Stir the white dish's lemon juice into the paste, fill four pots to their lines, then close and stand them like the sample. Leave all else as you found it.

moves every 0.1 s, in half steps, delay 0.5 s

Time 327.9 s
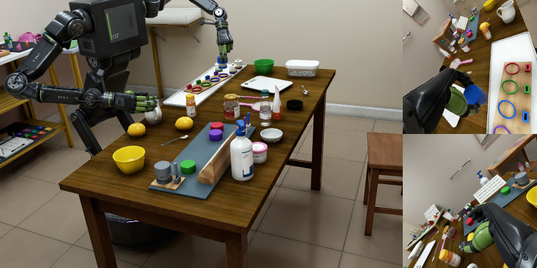C527 R435650628582521553554500416066t515506625i521587625m504587625r488588622l473586610e311629631 L514658770500600500483500599046t516486625i525425625m507425625r490457556l478459551e463573829

R499502495 L503514499
L501504498
hold
hold
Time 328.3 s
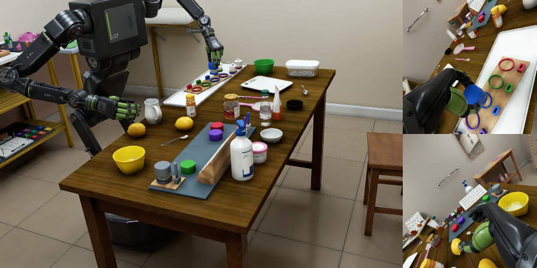C527 R423652618588526540541499409066t515506625i521587625m504587625r488588622l473586610e301626642 L503668778500600500456500590046t516486625i525425625m507425625r490457556l478459551e451569832

hold
hold
hold
hold
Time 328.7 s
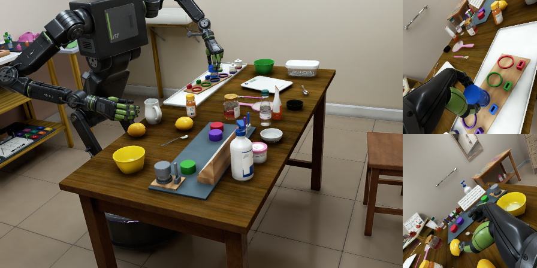C527 R423653618588526539541500409066t515506625i521587625m504587625r488588622l473586610e300625642 L503671779500600500456500590046t516486625i525425625m507425625r490457556l478459551e452571832

R503502495 L503500495
R505502496
hold
hold
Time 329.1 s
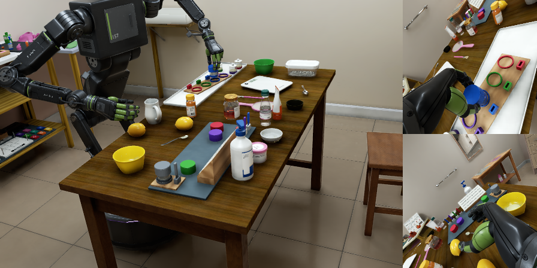C527 R423653618588526539541500409066t515506625i521587625m504587625r488588622l473586610e300625642 L503671779500600500456500590046t516486625i525425625m507425625r490457556l478459551e452571832

L501498498
hold
hold
hold
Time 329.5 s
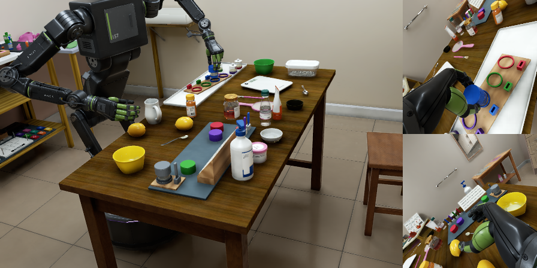C527 R423653617588526539541500409066t515506625i521587625m504587625r488588622l473586610e301625642 L504671778500600500456500590046t516486625i525425625m507425625r490457556l478459551e453571832

L501498498
hold
hold
L501500498
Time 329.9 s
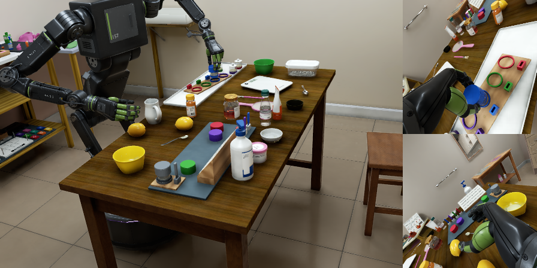C527 R423653617588526539541500409066t515506625i521587625m504587625r488588622l473586610e301625642 L504671778500600500456500590046t516486625i525425625m507425625r490457556l478459551e453571832

L501504498
L501508498
L504510498
L504510498
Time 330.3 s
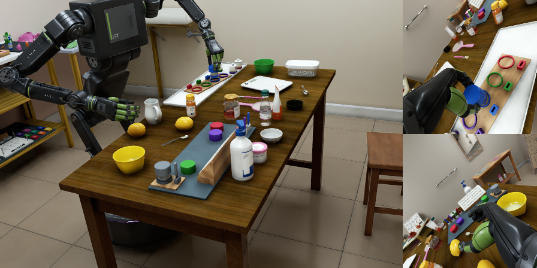C527 R423653617588526539541500409066t515506625i521587625m504587625r488588622l473586610e301625642 L504671778500600500456500590046t516486625i525425625m507425625r490457556l478459551e453571832

L505508496
L505508496
L504508498
L503510499
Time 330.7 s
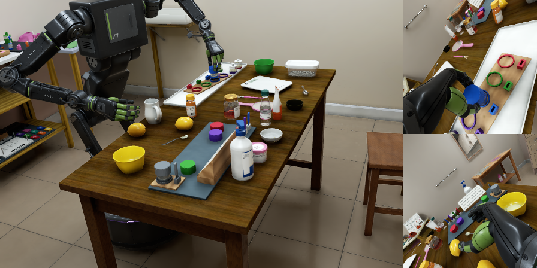C527 R423653617588526539541500409066t515506625i521587625m504587625r488588622l473586610e301625642 L504673778500600500456500590046t516486625i525425625m507425625r490457556l478459551e453572832

L501510498
L499510497
L499510497
L501498498
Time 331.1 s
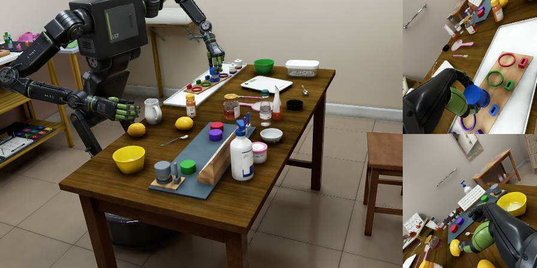C527 R423653617588526539541500409066t515506625i521587625m504587625r488588622l473586610e301625642 L505675778500600500456500590046t516486625i525425625m507425625r490457556l478459551e455573832

hold
hold
hold
hold
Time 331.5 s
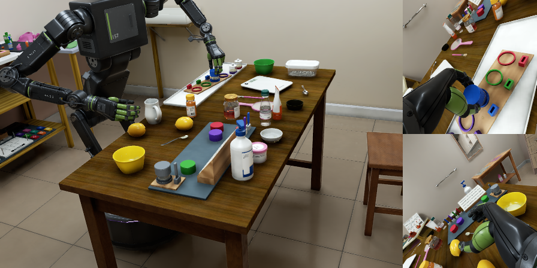C527 R423653617588526539541500409066t515506625i521587625m504587625r488588622l473586610e301625642 L505677778500600500456500590046t516486625i525425625m507425625r490457556l478459551e456575832

hold
Lt501481497i499508499m499509498
Lt500493499i499503499m500503499
Lt500501500i500499500m500499500
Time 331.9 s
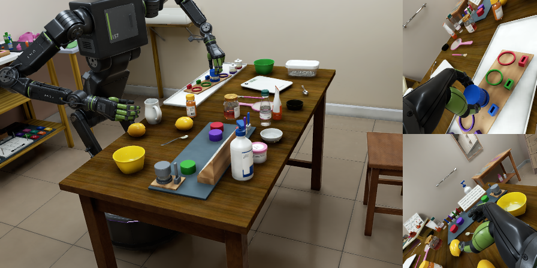C527 R423653617588526539541500409066t515506625i521587625m504587625r488588622l473586610e301625642 L505677778500600500456499590046t517486625i525425625m507425625r490457556l478459551e456575832

Lt500503500i500497500m501497500
Lt500504500i500495500m500495500
Lt499507500i500490500m500490500r500501502l500501503
Lt499504500i499493500m499493500r500502506
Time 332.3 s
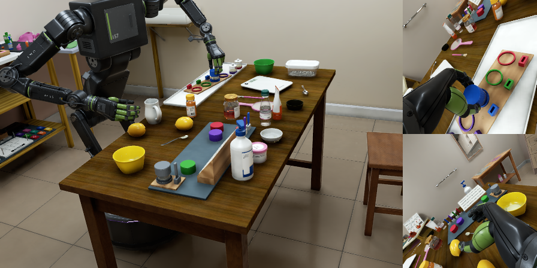C527 R423653617588526539541500409066t515506625i521587625m504587625r488588622l473586610e301625642 L505677778500600500456500590046t517486625i525425625m507425625r490457556l478459551e456575832

Lt499501500r500501505l501503504
Lr500501503l501501505
Lr500502504
hold
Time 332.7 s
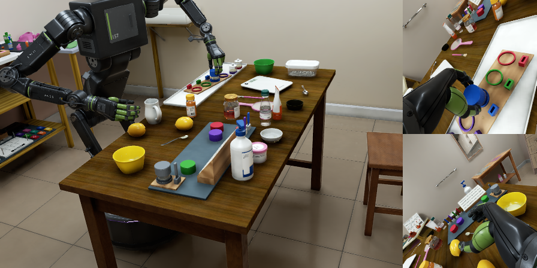C527 R423653617588526539541500409066t515506625i521587625m504587625r488588622l473586610e301625642 L505677778500600500456500590055t517490625i525420625m507420625r490457556l478459551e456575832

Lr500501503l500500502
hold
Lt499502500i500498500m500498500r500499501
L502488497r500499501
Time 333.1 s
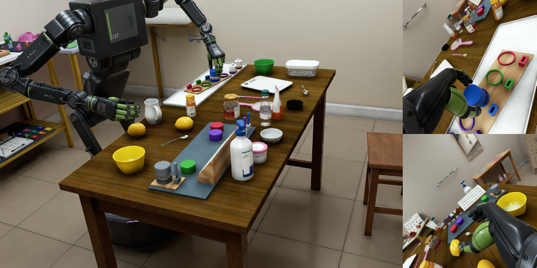C527 R423653617588526539541500409066t515506625i521587625m504587625r488588622l473586610e301625642 L505677778500600500456500590063t516492625i524415625m506415625r490459561l479461556e456575832

L503476495
L510466483500498500500
L522460466
L539460444
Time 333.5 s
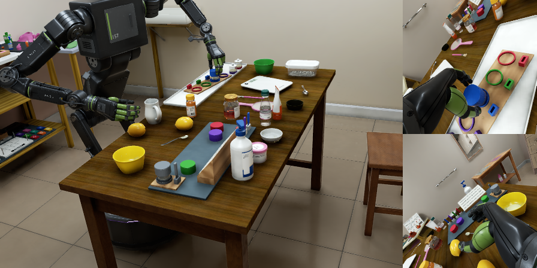C527 R423653617588526539541500409066t515506625i521587625m504587625r488588622l473586610e301625642 L505677778500600500456500590063t516492625i524415625m506415625r490461565l479461559e456575832

L556462424500498500500
L566466406
L571468398500496500500
L571468393
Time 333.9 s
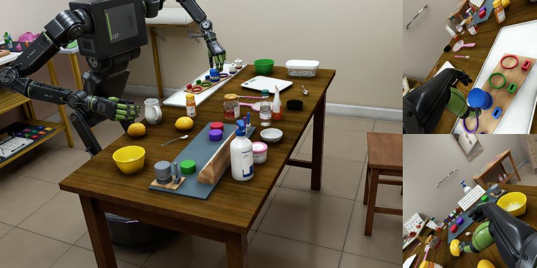C527 R423653617588526539541500409066t515506625i521587625m504587625r488588622l473586610e301625642 L506673777500600500455500590066t515494625i524413625m506413625r490460566l479461560e456572831

L568470394498496499500
L565472392
L559476391501496498500
L549484383501496498500
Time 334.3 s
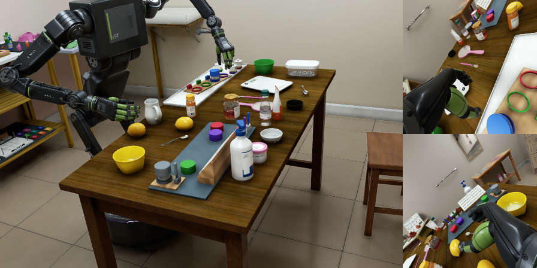C527 R423653617588526539541500409066t515506625i521587625m504587625r488588622l473586610e301626642 L518664759500600500455499589066t515494625i524413625m506413625r490460566l479461560e469567825

L538490379498496499500
L530494376498496499500
L524496375
L513498374501498498500
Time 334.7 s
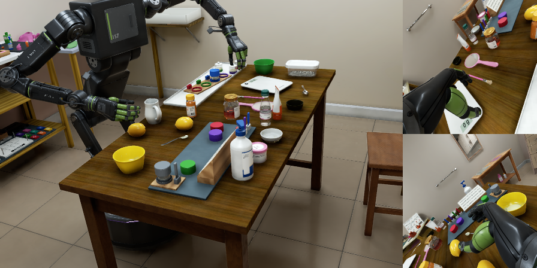C527 R423653617588526539541500409066t515506625i521587625m504587625r488588622l473586610e301625642 L533658736499600500453500588066t515494625i524413625m506413625r490460566l479461560e483578817

L501498378501498498500
L481498381501498498500
L463498384499496497500
L451496386e512524408
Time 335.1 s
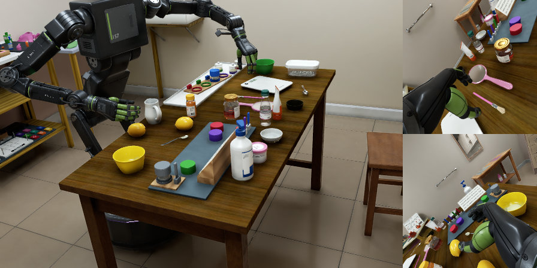C527 R423653617588526539541500409066t515506625i521587625m504587625r488588622l473586610e301625642 L541657710499600500450500587066t515494625i524413625m506413625r490460566l479461560e495599802

L442496388498498499500e507518405
L440496389500498500500
L438498388500496500500
L441498387
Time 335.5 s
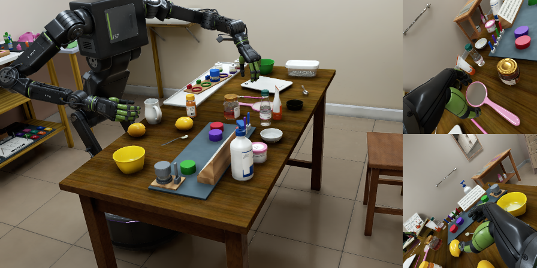C527 R423653617588526539541500409066t515506625i521587625m504587625r488588622l473586610e301625642 L541657687499600501449499586066t515494625i524413625m506413625r490460566l479461560e503611779

L440498389499498497500
L440496391499498497500
L440498391498496499500e468492391
L443504395
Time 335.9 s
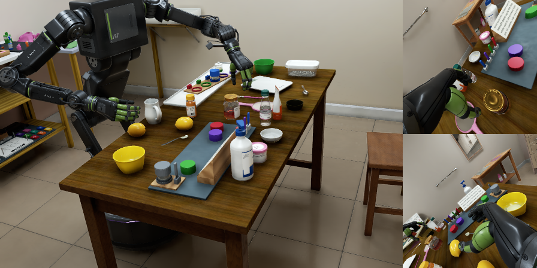C527 R423653617588526539541500409066t515506625i521587625m504587625r488588622l473586610e301625642 L528657659499600501446499584066t515494625i524413625m506413625r490460566l479461560e504616758

L443512400500498500500
L449532417500496500500
L455550434
L466566459498498499500
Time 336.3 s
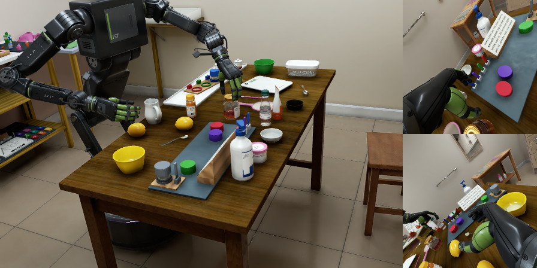C527 R423653617588526539541500409066t515506625i521587625m504587625r488588622l473586610e301625642 L515656635500600500444500583066t515494625i524413625m506413625r490460566l479461560e499618734

L479568481
L490554494
L496534500
L501516503
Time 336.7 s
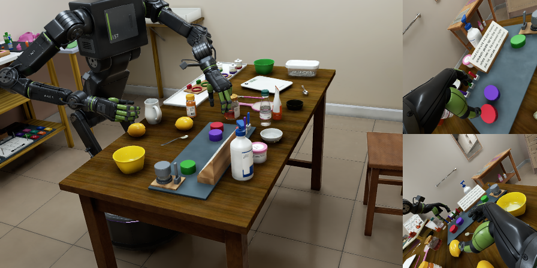C527 R423653617588526539541500409066t515506625i521587625m504587625r488588622l473586610e301625642 L504662614500600501442499582066t515494625i524413625m506413625r490460566l479461560e489616713

L501506503
hold
hold
hold
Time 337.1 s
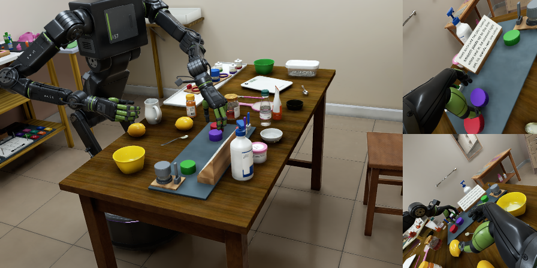C527 R423653617588526539541500409066t515506625i521587625m504587625r488588622l473586610e301626642 L499674609500600501442499581066t515494625i524413625m506413625r490460566l479461560e481620706

hold
L500498504
L498498508
hold
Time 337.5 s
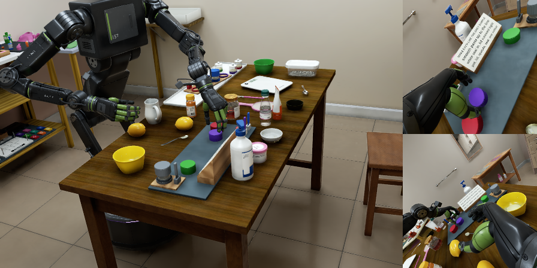C527 R423653617588526539541500409066t515506625i521587625m504587625r488588622l473586610e301626642 L500676609500600500442500581066t515494625i524413625m506413625r490460566l479461560e480621706

hold
hold
hold
L499496502e488514497
